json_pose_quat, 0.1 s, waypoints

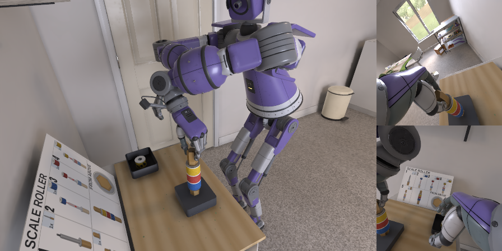R 483 73 236, 14 40 -91, 99 -11 11, 58, tips 15 10 124, 24 83 125, 6 83 125, -10 40 66. L 508 293 211, 0 0 -100, 31 -95 0, 12, tips 15 -28 124, 15 -66 124, 7 -44 71, -10 -40 63. Base. Camera 712 745 607, -35 -78 -51, -90 44 -7
{"right": {"position": [0.483, 0.073, 0.236], "rotation": [0.102, -0.718, -0.661, -0.192], "gripper": 0.058, "thumb": [0.015, 0.010, 0.124], "index": [0.024, 0.083, 0.125], "middle": [0.006, 0.083, 0.125], "ring": [-0.010, 0.040, 0.066]}, "left": {"position": [0.508, 0.293, 0.211], "rotation": [0.001, 0.987, 0.158, 0.000], "gripper": 0.012, "thumb": [0.015, -0.028, 0.124], "index": [0.015, -0.066, 0.124], "middle": [0.007, -0.044, 0.071], "ring": [-0.010, -0.040, 0.063]}, "base": [0.000, 0.000, 0.000]}

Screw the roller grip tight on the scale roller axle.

{"right": {"position": [0.483, 0.072, 0.236], "gripper": 0.059, "thumb": [0.015, 0.008, 0.123], "middle": [0.006, 0.084, 0.125]}, "left": {"position": [0.507, 0.293, 0.211], "rotation": [0.001, 0.989, -0.146, -0.001], "gripper": 0.000, "thumb": [0.016, -0.043, 0.120], "index": [0.017, -0.052, 0.120], "middle": [0.007, -0.044, 0.066], "ring": [-0.010, -0.041, 0.059]}}
